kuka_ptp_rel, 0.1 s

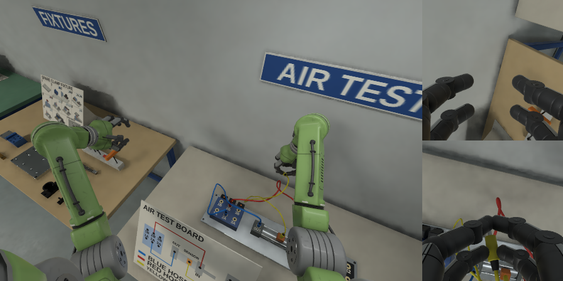R joints 9 -11 75 55 55 -142 148, 531 -273 260, 14 -3 -99, -20 -98 0, 0, tips 18 -4 145, 18 5 145, -18 11 146, -18 -11 145. L joints 30 -12 64 81 65 -109 7, 591 346 380, 75 -14 -64, -63 12 -77, 40, tips 18 28 146, 18 -28 146, -18 -28 147, -18 28 147. Torso joints 838. Base. Camera 112 3 864, 68 2 -73, 3 -100 0

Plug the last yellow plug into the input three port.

R: PTP_REL {A1 0.01, A2 -0.21, A3 0.16, A4 0.13, A5 0.06, A6 -0.07, A7 0.04}
L: PTP_REL {A1 0.07, A2 -0.14, A3 0.08, A4 0.13, A5 0.10, A6 -0.08, A7 0.03}
L: GRIP(39.2)
SET_base({forward 0.7, left 3.2, turn_left -0.57})
